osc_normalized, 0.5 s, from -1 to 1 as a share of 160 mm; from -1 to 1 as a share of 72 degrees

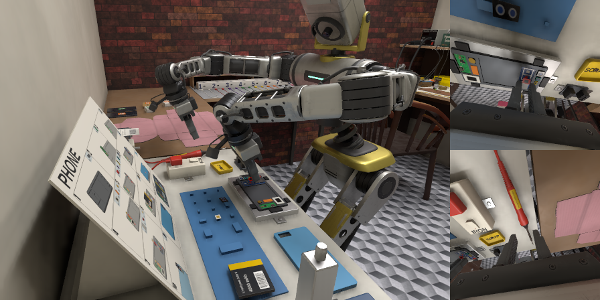R 465 -157 87, -34 4 -94, -11 -99 0, 33. L 383 108 42, -38 -3 -93, -9 -99 7, 15. Base. Camera 743 719 409, -38 -84 -39, -91 41 0

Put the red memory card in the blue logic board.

[0.000, 0.000, 0.000, 0.000, 0.000, 0.000, 0.40, 0.000, 0.000, -0.041, 0.000, 0.000, 0.000, 0.75, 0.000, 0.000, 0.000]
